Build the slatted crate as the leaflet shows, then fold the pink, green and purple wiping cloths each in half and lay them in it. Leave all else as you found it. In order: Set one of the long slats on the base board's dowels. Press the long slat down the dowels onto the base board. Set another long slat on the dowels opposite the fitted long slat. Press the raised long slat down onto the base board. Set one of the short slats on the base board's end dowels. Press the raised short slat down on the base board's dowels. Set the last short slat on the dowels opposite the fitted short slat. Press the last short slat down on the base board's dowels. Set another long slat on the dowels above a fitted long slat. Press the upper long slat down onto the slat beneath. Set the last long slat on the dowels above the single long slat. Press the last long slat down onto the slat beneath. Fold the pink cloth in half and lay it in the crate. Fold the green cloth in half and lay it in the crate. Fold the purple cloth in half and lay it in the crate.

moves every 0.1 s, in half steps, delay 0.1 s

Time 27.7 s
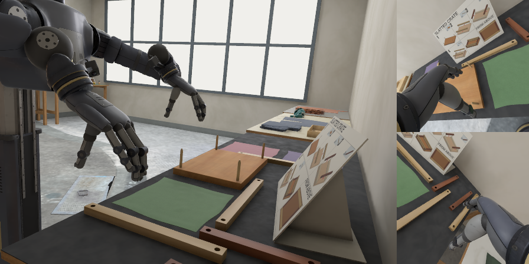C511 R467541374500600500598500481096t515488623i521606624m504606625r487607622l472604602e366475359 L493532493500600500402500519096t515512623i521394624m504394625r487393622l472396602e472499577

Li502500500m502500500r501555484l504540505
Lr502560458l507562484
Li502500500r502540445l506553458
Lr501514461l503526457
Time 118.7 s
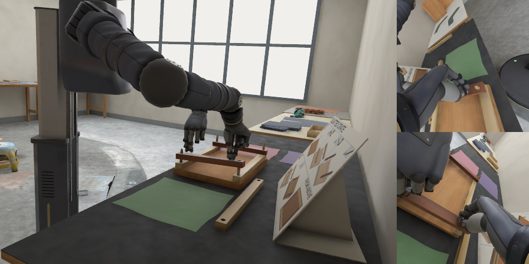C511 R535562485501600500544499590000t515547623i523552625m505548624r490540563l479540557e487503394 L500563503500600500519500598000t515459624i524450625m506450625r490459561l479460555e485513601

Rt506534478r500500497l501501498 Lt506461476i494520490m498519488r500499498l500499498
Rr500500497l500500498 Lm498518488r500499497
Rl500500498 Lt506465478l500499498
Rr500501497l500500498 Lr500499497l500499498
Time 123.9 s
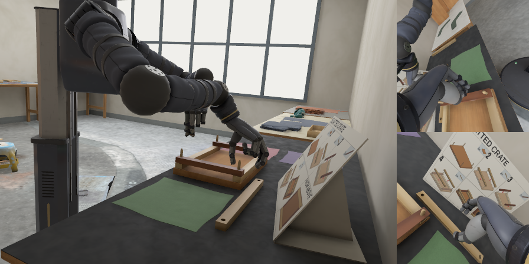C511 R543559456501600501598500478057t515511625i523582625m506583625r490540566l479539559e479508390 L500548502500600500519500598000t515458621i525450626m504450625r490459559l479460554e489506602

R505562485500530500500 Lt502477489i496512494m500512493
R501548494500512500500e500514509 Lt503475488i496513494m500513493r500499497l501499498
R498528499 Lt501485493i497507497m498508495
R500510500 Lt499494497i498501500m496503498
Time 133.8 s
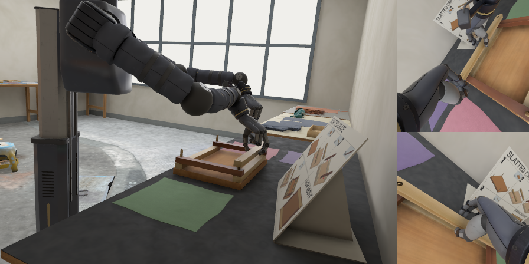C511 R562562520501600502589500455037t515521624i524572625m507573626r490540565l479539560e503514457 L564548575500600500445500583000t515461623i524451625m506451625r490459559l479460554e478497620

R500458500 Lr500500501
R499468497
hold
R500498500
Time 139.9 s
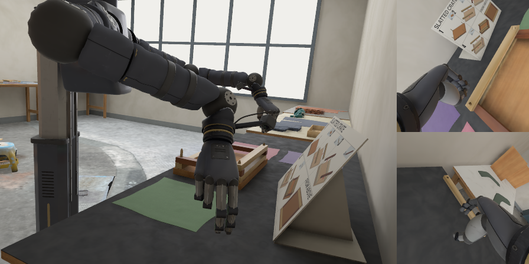C511 R517561367500600500490500400056t515511624i524582625m506582625r490540566l478540559e447484368 L576548548500600500444500583000t514462621i525449626m505450625r490457555l478458550e493497602

R473510385500546500500 Lt503478491i496512494m500511493
R477526402499540502500 Lt505465482i494518490m499517488r500500501l500500501
R482544424497532501500 Lt505472484i495514492m500514490r499499498l500499498
R492548459498518499500 Lt503484491i497509495m500508495
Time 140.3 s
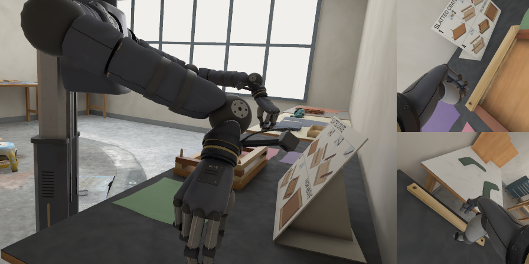C511 R511566344500600501458501409056t515511624i524582625m506582625r490540566l478540559e448486369 L576548548500600500444500583000t515453619i523453624m504454623r490458559l478459553e493497602

R499540488 Lt501492496i499507498m499505498r500499498l500499498
R499522502e512506503 L499500502t499500499i500503499m498500500r500499498l500499498
Lt497508502i499497501m498496502r500499498
Lt498511502i500497501m500495503
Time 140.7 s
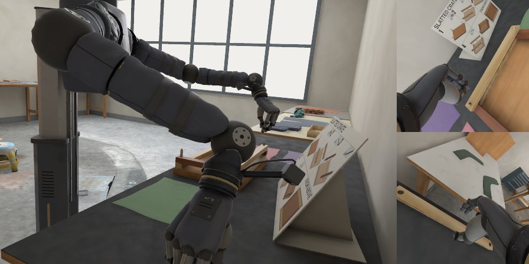C511 R510573340500600500454500411056t515511624i524582625m506582625r490540566l478540559e450488369 L576548548500600500444500583000t515454619i525452625m504454623r490457556l478458551e493497602

Lr500501501l501501502
R500502500t500504500i500496500m500496500 Lt498507502r500502503l501501503
R500508500t500505500i500495500m500495500 Lt501488496i498508497m499506496r500502504l501502504
R499514502t500505500i500495500 Lt504472487i495515493m499514491l500501502
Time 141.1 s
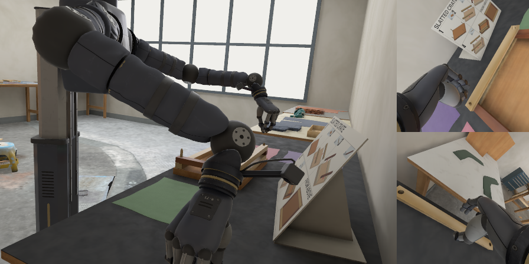C511 R510573340500600500454500411055t515512624i524581625m506582625r490540566l478540559e450488369 L576548548500600500444500583000t514464621i525449626m505450626r490457557l478459552e493497602

R501524503t500504500i500495500m500495500 Lt506465481i494518490m499517488r500499500l500500499
R501530503t500504500i500495500m500495500 Lt504475486i494511493m499513491r500499497
R500534500t500504500i500495500m500495500 Lt501483492i496507497m497509495
R500534500t500504500i500496500m500495500 Lt500491496i499506498m497505498r500499498l500499498
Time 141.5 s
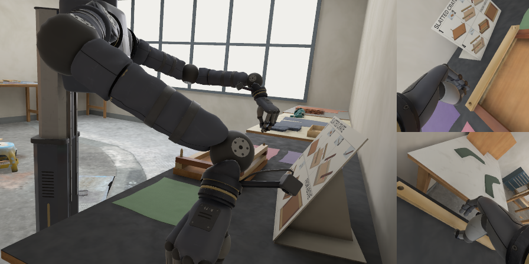C511 R510578341500600500454500411043t515517624i524575625m506575625r490540566l478540559e452491370 L576548548500600500444500583000t516454619i523452624m507453623r490458558l478459552e493497602

R499526502t500504500i500496500m500495500 Lt499499498i501503499m497501500r500499498l500499498
R499518502t500504500i500496500m500495500 Lt497508501i500497501m497497502r500499498l500499498
Rt500504500i500496500m500495500 Lt498510502i501496501m500496502l500499499
Rt500505500i500496500m500498500 Lr500501502l501500502
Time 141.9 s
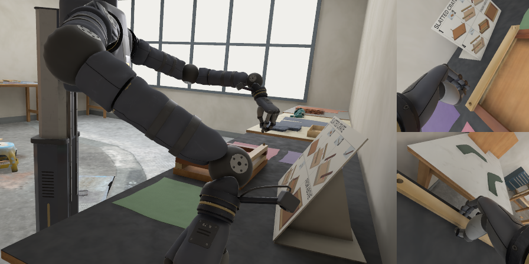C511 R510584341500600500454500411033t515522624i524570625m506569625r490540566l478540559e453494372 L576548548500600500444500583000t515456619i525452625m504453624r490457555l478458550e493497602

Rt500505500i500496500m500501500 Lt500499500i499502500m500501500r500502504l501501504
Rt500505500i500496500 Lt503480492i496511496m499510494
Rt500503499i499499499m500498499 Lt505466483i494518491m499517489r500500501l500501501
R500498500t501510497i499495498m500493498r500501498l501500499 Lt505470483i494516491m500515489r500499499l500500499
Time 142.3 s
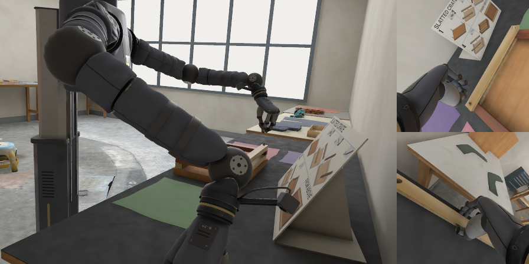C511 R510584341500600500454500411027t515526625i524566626m506569625r490540566l478540559e453495372 L576548548500600500444500583000t514458619i525452625m503452624r490458558l478459553e493497602

R500488500t501517495i498492498m500490497r500500497l501500497 Lt503482490i496512493m501509494r500499497l500499498
R500474500t502519494i499490498m500491497 Lt501490495i499510496m499506497l500499498
R500454500m500491497r500500497 Lt499498498i501507498m498501500r499499498l500499498
R497440501t501519494i499490497r500500497l501500498 Lt498506501i503503500m499498502r499499498l500499498
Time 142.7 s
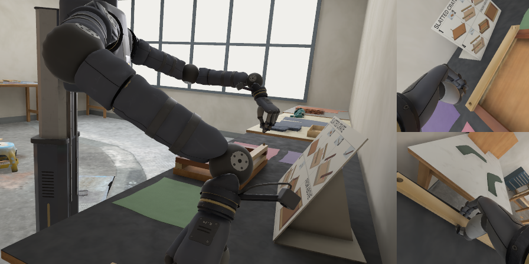C511 R511582341500600500454500411023t515528624i523566625m506566625r490540563l479540557e452493371 L576548548500600500444500583000t515452618i522449625m505455622r490457556l478458551e493497602

R499446502l501501498 Lt498513503i501497501m502494503l500499498
R500464500t501518495r500500497l500501498 Lt498512503i500497501r500500501l501501501
R500484500 Lr500501503l501502503
Rr500501497l500500498 Lt500498500i499503499m500502499r500502504l501502504
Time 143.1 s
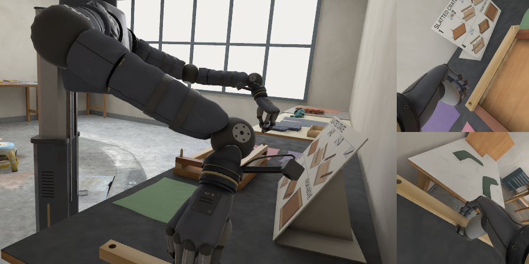C511 R510571341500600500454500411023t515528624i524565625m506566625r490540560l479540555e450487369 L576548548500600500444500583000t514460619i525449626m505451625r490457555l478457550e493497602

Lt503479492i496512495m499511494r500501503
Rr500501498l500501498 Lt505465482i494519490m498517488r500500501
R499496502500498500500 Lt504472485i495514492m500514491r500499499l500499499
R500484504500496500500 L496500498500502500500t503484492i497510495m501508495r500499497l500499498
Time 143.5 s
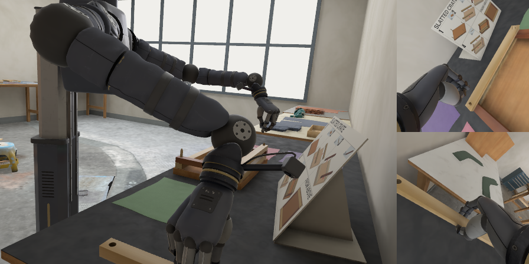C511 R511570341500600500454500411023t515528624i524565625m506566625r490541557l479541552e449487369 L576548548500600500444500583000t515453618i523453624m504455622r490458559l478459553e493497602

R500474511500490500500r499501499l500501499 L493500497t501493496i500508497m499505497
R497476531500474500500 L487500494500504500500t498500499i500503499m498501500r500499498l500499498
R494484557500458500500 L481500494500504500500t497509502i499497501m499497502r500499498l500499498
R492490571500448500500t502519494r500501499 L474498490500506500500t498512503i500495502m501495503
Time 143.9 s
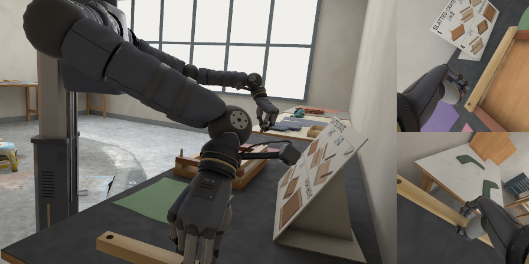C511 R511566344500600500464500407023t515528624i524565625m506566625r490542557l478542551e447483368 L575548547500600500446500584000t515453618i526453624m504455622r490457556l478458551e492497602

R492492575500444500500 L467500485500508500500r500501501l501501501
R495490574500442500500 L461500480500510500500r500501503l501502503
R493490574502442501500 L458500477500512500500t499499500i499503499m500501499r500502504l501502504
R492492575502442501500 L456500476499514502500t501489497i497507497m500505497r500501503
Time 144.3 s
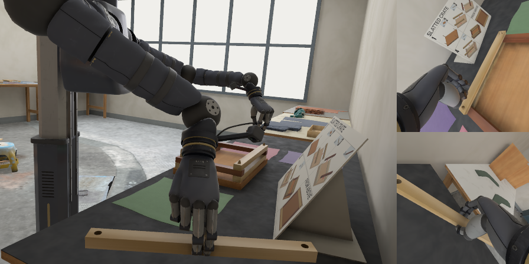C511 R509564362500600500511500401023t515528624i524565625m506566625r490543556l478542551e440473366 L566548544500600500452500587000t514464621i526448626m505451625r490458557l478459552e489498607

R492492575500442500500 L455500478499512502500t502483495i496510496m500508495r499500500l501500500
R495490574500444500500 L461500480500510500500i497507497r500499498l500499498
R495492574500444500500 L466500482500510500500t501496500i499501500m501503499e492496512
R493492574500442500500 L473500486500508500500t500506502i500497501m501498501r500499497l500499498
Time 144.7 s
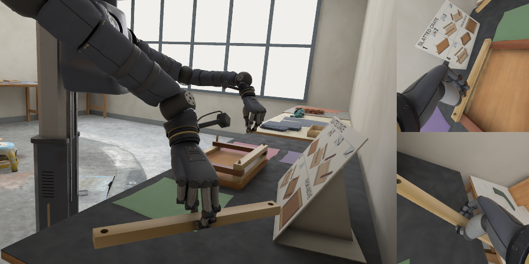C511 R508562379500600500552500415023t515528624i524565625m506566625r490543556l478542551e437468366 L557548539500600500460500591000t514457620i524453624m504453624r490458558l478459552e487499609

R493490574502442501500 L479500488500506500500r500499499l500499500
R495490574502442501500 L485500493r500500501l501500501
R495492574501444498500 L493500497499502502500t500502501i501498501r500501503l501501502
R493492574501444498500 L496500498t501497500i500499500m500502499r500501503l501501503
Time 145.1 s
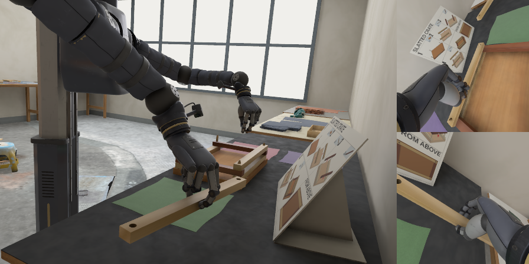C511 R507560396500600500584500446023t515528624i524565625m506566625r490543556l478542551e436465366 L553548537500600500463500593000t514462621i523453625m505451625r490457557l478459552e486499610

R493492574502442501500 Lt502490497i499503498m500505497l500501502
R493492574502442501500 Lt502484495i498507497m500508496r500500499l500500499
R494490576500442500500 Lt502489496i499505498m500506497r500499497
R495490574500442500500 Lt501499500i500501500m501501500
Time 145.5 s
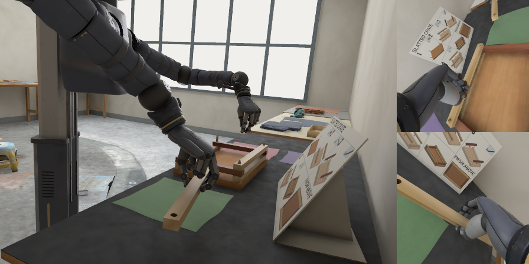C511 R506559412500600500599500488023t515528624i524565625m506566625r490543556l478542551e436465366 L553548536499600500463500593000t514458621i524452625m505452624r490458559l478460553e486499610

R493492574502444501500 Lt500504502i500499501m501499501r500499498l500499498
R493492574502444501500 Lt500504501r500500501l500499500
R495490574500442500500 Lr500501502l501500501
R495490574501442498500 Lt500501500r500501503l501501503
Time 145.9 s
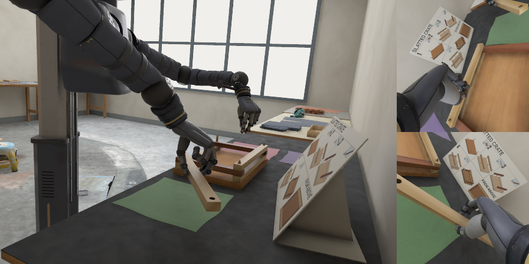C511 R505557427499600500596501526023t515528624i524565625m506566625r490543556l478542551e438468366 L553548537499600500463500593000t515461622i524451625m506451625r490457557l478459551e486499610

R495490574501442498500
R492492575500442500500 Lt501493498i499503499m499504498
R493492574500442500500 Lt502485495i498506498m499507496l500500499
R495490574500442500500e541568516 Lt502487496r500499497l500499498
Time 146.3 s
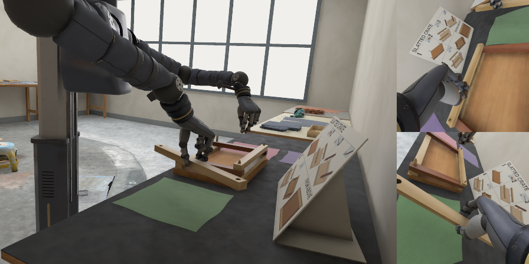C511 R503555446500600500572500569023t515528624i524565625m506566625r490543556l478542551e444482367 L553548537499600500463500593000t515461622i523453625m506452625r490458560l479460554e486499610

R495492574500440500500t503518494m499490496r500501500e550566520 Lt501497500i500501500m500501499
R495492574500440500500 Lt500502500i500499500m500499500l500499498
R492492575502442501500 Lt500502500r499500500l501500500
R492490575502442501500 Lr500501502l501501501
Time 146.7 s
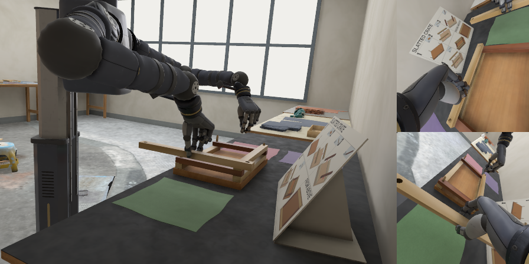C511 R503554461500600500540500592023t516528624i524565625m506565625r490543556l478542551e453494371 L553548536499600500463500593000t515460622i524452625m506452625r490457557l478459552e486499610

R493490574500442500500 Ll501501502
R493492574500442500500 Lr500501502l500501502
R495492574500442500500
R494490576501444498500 Ll500500501
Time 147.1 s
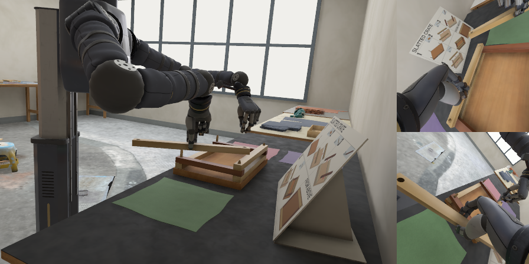C511 R501552477499600500496500600023t516527624i524565625m506565625r490543556l478542551e469507383 L553548536499600500463500593000t514462622i523454624m505451624r490458559l479460554e486499610

R495490574501444498500 Lr500500501
R495492570500446500500
R493492563500452500500t501519495m500492497
R494494548500464500500
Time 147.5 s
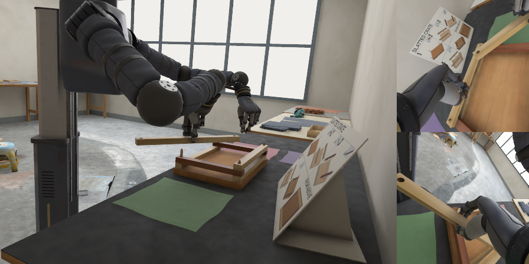C511 R500550495500600500450500586023t516527624i524565625m506565625r490543556l478542551e489515406 L553548537499600500463500593000t514462622i523454624m505451624r490459560l478460554e486499610

R496496529500478500500
R499496513502490501500
hold
hold
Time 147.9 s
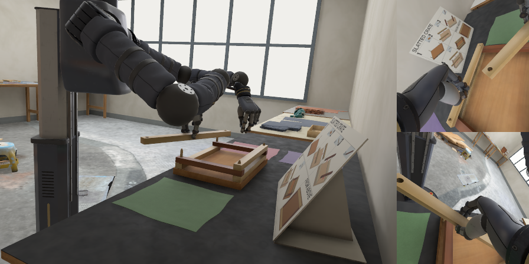C511 R500549501500600500437500578023t516527624i524565625m506565625r490543556l478542551e493515412 L553548537499600500463500593000t514462622i523454624m505451624r490459560l478460555e486499610

hold
R500500500 Lt501499500 B500500501
B503500508
B507500522
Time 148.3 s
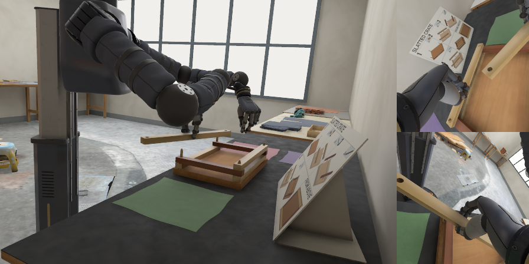C511 R500549501500600500437499578023t516527624i524565625m506565625r490543556l478542551e494515412 L553548537499600500463500593000t514462622i523454624m505451624r490459560l478460555e485499611

R501500503498500499500 L501500503 B512500538
B516501552
Rt500519494 L501502507 B519501562
B521501567
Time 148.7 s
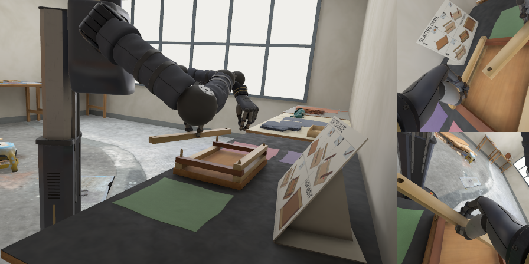C511 R504549511500600500429500571023t516527624i524565625m506565625r490543556l478542551e507515421 L553548552499600500454500589000t514462623i523454624m505451624r490459560l478460555e479499618

B522501568
B521501567
B519501562
B516501553
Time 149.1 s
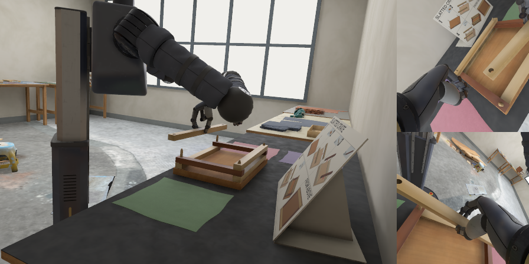C511 R511549534500600500415500553023t515528624i524565625m506565625r490543556l478542551e536515451 L549548586499600500435500576000t514462623i523454624m505451624r490459560l478460555e459499634

B513501540
L499498497 B508500525
R500498496 B503500510
R501498494 L501498492
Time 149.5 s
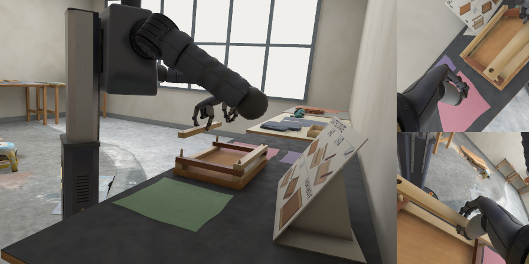C511 R511549546500600499410500543023t515528624i524565625m506565625r490543556l478542551e544515462 L544548601499600499427500568000t514462623i523454624m505451624r490459560l478460555e451499638

Lt501498500
hold
hold
hold
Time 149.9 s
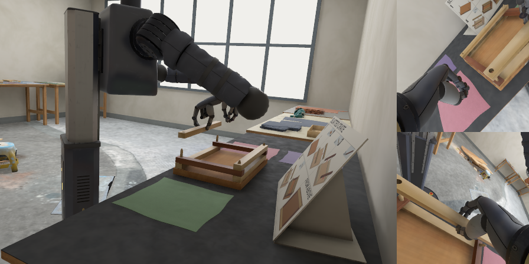C511 R511549545500600500410500543023t515528624i524565625m506565625r490543556l478542551e544515462 L544548600500600500427500568000t514462623i523454624m505451624r490459560l478460555e452499638

hold
hold
R500512496 L492500488500504500500
R502528496500502500500 L483500475500508500500
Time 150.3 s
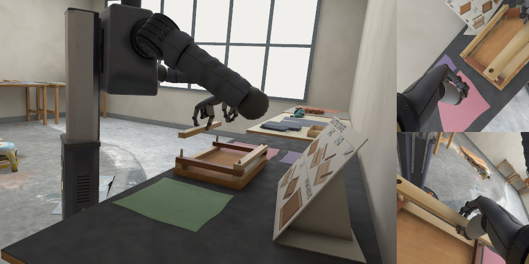C511 R511549545500600500410500543023t515528624i524565625m506565625r490543556l478542551e544515461 L544548600499600500427500568000t514462623i523454624m505451624r490459560l478460555e452499638

R502534496 L469500453500514500500
R502530495 L455498434500520500500
R500516496 L450498427501522498500
R499504497 L452500428501520498500
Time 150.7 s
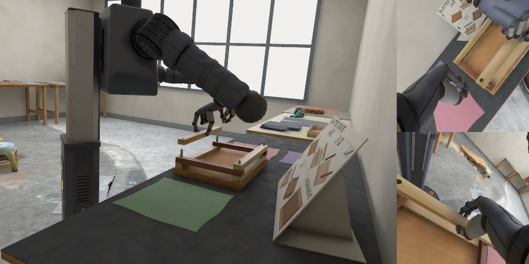C511 R512556544500600500410500544023t515528624i524565625m506565625r490543556l478542551e542518459 L537548590500600500434500575000t514462623i523454624m505451624r490459560l478460555e450500638

L463500446500516500500
L479500469499510502500
L491500485
L498500495500502500500
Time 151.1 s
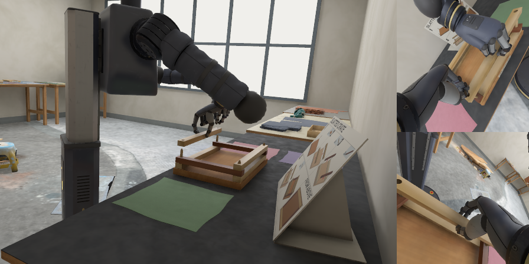C511 R512556544500600500410500544023t515528624i524565625m506565625r490543556l478542551e542518459 L529548579500600500444500583000t514462623i523454624m505451624r490459560l478460555e448501638

hold
Rt502518495m500491497
hold
R500502500500502500500
